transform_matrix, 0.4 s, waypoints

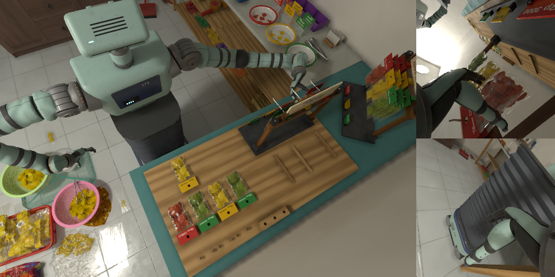R 63 -378 696, 1 0 -100, -50 87 -1, 81, tips 13 -10 103, 18 89 104, 3 90 105. L 425 659 973, 100 -1 -3, 1 100 1, 81, tips 13 14 102, 18 -91 103, 3 -91 105. Base. Camera 663 -43 1749, -33 24 -91, 51 86 4
right matrix: -0.866 -0.501 0.010 0.063 -0.501 0.866 -0.004 -0.378 -0.007 -0.008 -1.000 0.696; gripper: 0.081; thumb: 0.013 -0.010 0.103; index: 0.018 0.089 0.104; middle: 0.003 0.090 0.105
left matrix: -0.032 0.008 0.999 0.425 0.012 1.000 -0.007 0.659 -0.999 0.012 -0.032 0.973; gripper: 0.081; thumb: 0.013 0.014 0.102; index: 0.018 -0.091 0.103; middle: 0.003 -0.091 0.105
base: 0.000 0.000 0.000

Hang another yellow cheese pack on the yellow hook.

right matrix: -0.865 -0.501 0.010 0.063 -0.501 0.866 -0.003 -0.378 -0.008 -0.008 -1.000 0.696
left matrix: -0.031 0.009 0.999 0.373 0.013 1.000 -0.009 0.660 -0.999 0.012 -0.031 0.974; thumb: 0.013 0.014 0.101; index: 0.018 -0.092 0.103; middle: 0.003 -0.092 0.104
